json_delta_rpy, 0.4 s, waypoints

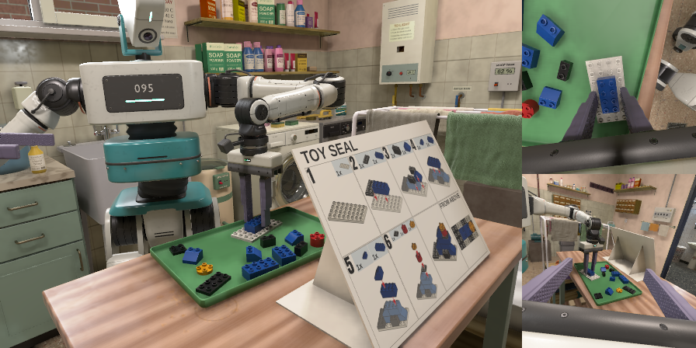R 424 -192 258, 9 99 -7, 100 -9 0, 128. L 376 250 35, -1 1 -100, -75 -66 0, 41. Base. Camera 1170 96 358, -95 20 -25, 22 98 -4

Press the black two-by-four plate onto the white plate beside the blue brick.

{"right": {"position": {"x": -0.1, "y": 0.0, "z": -0.2}}, "left": {"position": {"x": 42.3, "y": -24.3, "z": 35.0}, "rotation": {"roll": 0.0, "pitch": -0.1, "yaw": -17.1}, "grip": 0.57}, "base": {"forward": -0.1, "left": 0.0, "turn_left": 0.0}}
